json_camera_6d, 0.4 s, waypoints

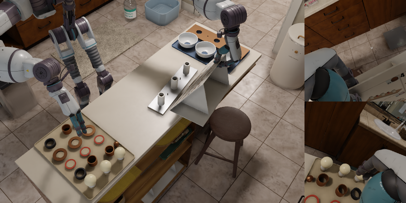R -335 80 1284, 0 62 78, 55 65 -52, 119, tips 21 -14 152, 30 130 154, 6 130 155. L 317 -187 1407, -44 35 82, -75 -64 -13, 0, tips 21 -49 152, 30 -65 155, 6 -68 154. Camera 1267, 0 -63 -78
{"right": {"position": [-0.335, 0.080, 1.284], "rotation": [0.837, -0.428, 0.340, 0.547, 0.653, -0.524], "gripper": 0.119, "thumb": [0.021, -0.014, 0.152], "index": [0.030, 0.130, 0.154], "middle": [0.006, 0.130, 0.155]}, "left": {"position": [0.317, -0.187, 1.407], "rotation": [-0.485, 0.679, -0.551, -0.755, -0.643, -0.129], "gripper": 0.000, "thumb": [0.021, -0.049, 0.152], "index": [0.030, -0.065, 0.155], "middle": [0.006, -0.068, 0.154]}}

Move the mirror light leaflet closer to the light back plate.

{"right": {"position": [-0.336, 0.079, 1.284], "rotation": [0.837, -0.428, 0.340, 0.547, 0.653, -0.524], "gripper": 0.119, "thumb": [0.021, -0.014, 0.152], "index": [0.030, 0.130, 0.154], "middle": [0.006, 0.130, 0.155]}, "left": {"position": [0.316, -0.163, 1.436], "rotation": [-0.485, 0.680, -0.551, -0.756, -0.642, -0.127], "gripper": 0.000, "thumb": [0.027, -0.084, 0.135], "index": [0.028, -0.038, 0.141], "middle": [0.007, -0.058, 0.149]}}
